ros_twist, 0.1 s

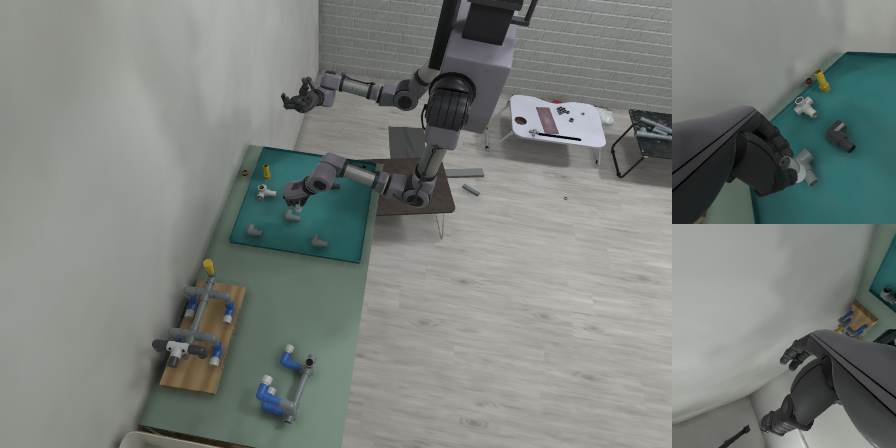R 563 -6 403, -1 44 90, 51 77 -37, 73, tips 15 3 125, 24 91 125, 5 90 125, -11 40 66, -27 38 59. L 471 262 117, 0 -1 -100, -100 2 0, 13, tips 15 -29 124, 21 -57 125, 5 -57 125, -12 -43 55, -28 -40 51. Base. Camera 77 1202 1428, 14 -56 -82, -96 -29 3

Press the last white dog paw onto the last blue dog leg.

right_twist: {linear: {x: 0.000, y: 0.000, z: 0.000}, angular: {x: 0.00, y: 0.00, z: 0.00}}
right_gripper: {position: 0.072}
right_thumb: {thumb_x: 0.000, thumb_y: 0.000, thumb_z: 0.000}
right_index: {index_x: 0.000, index_y: 0.000, index_z: 0.000}
right_middle: {middle_x: 0.000, middle_y: 0.000, middle_z: 0.000}
right_ring: {ring_x: 0.000, ring_y: 0.000, ring_z: 0.000}
right_little: {little_x: 0.000, little_y: 0.000, little_z: 0.000}
left_twist: {linear: {x: 0.000, y: 0.000, z: 0.000}, angular: {x: 0.00, y: 0.00, z: 0.00}}
left_gripper: {position: 0.000}
left_thumb: {thumb_x: 0.000, thumb_y: 0.000, thumb_z: 0.000}
left_index: {index_x: 0.000, index_y: 0.000, index_z: 0.000}
left_middle: {middle_x: 0.000, middle_y: 0.000, middle_z: 0.000}
left_ring: {ring_x: 0.000, ring_y: 0.000, ring_z: 0.000}
left_little: {little_x: 0.000, little_y: 0.000, little_z: 0.000}
cmd_vel: {linear: {x: -0.163, y: 0.029}, angular: {z: 0.40}}
